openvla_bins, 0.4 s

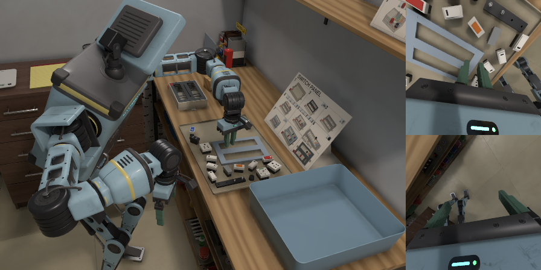R -113 223 1103, -4 81 59, -21 57 -79, 110. L 113 34 1514, -3 81 59, -85 29 -44, 19. Base. Camera 1027, 4 -81 -59

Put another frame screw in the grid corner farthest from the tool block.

128 128 128 128 128 128 255 141 185 70 126 158 150 44 128 128 128
